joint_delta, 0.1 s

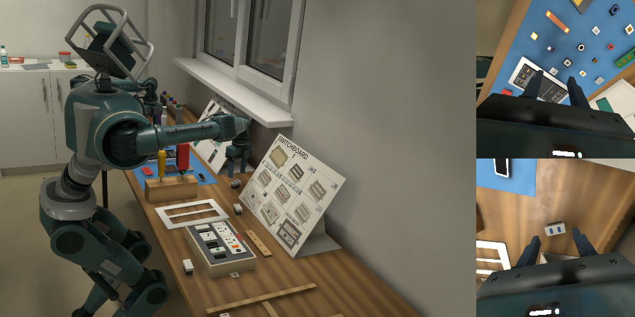R joints 96 3 -111 61 -74 75 -58, 540 -2 69, -1 0 -100, 92 39 -1, 63. L joints 114 102 -111 120 -93 95 -47, 299 457 117, 0 0 -100, 91 41 0, 48. Torso joints 272. Base. Camera -203 -1465 814, 42 82 -38, 90 -42 9

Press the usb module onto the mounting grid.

R501502499503499498503500 B500500500
